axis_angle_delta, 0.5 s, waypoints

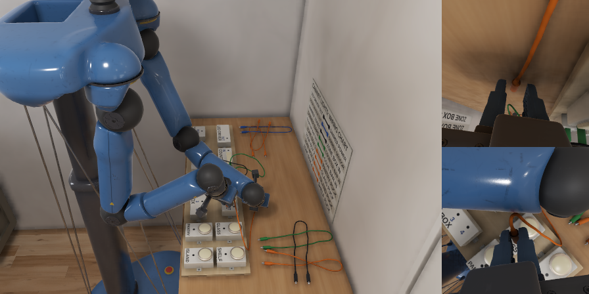R 356 -137 183, 25 43 -87, 86 -50 0, 10. L 487 15 25, 19 61 -77, -95 30 0, 25. Base. Camera 292 -1008 1059, 4 80 -60, 100 -4 1

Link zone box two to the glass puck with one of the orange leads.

right position: 0.0 0.0 0.0; rotation: 0.62 -0.59 -0.52 0.1; gripper: 0.0
left position: 0.2 0.6 -0.8; rotation: -0.79 -0.50 -0.35 0.1; gripper: 0.0
base: 0.0 0.0 0.0
